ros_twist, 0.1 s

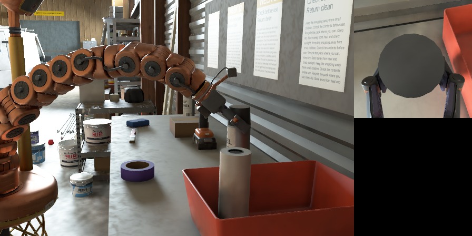R 818 313 195, 61 47 -64, 61 -80 0, 63. Camera 1208 -566 401, -56 81 -19, 82 57 1

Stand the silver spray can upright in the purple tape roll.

twist: {linear: {x: -0.161, y: -0.049, z: 0.050}, angular: {x: 0.00, y: 0.00, z: 0.00}}
gripper: {position: 0.053}
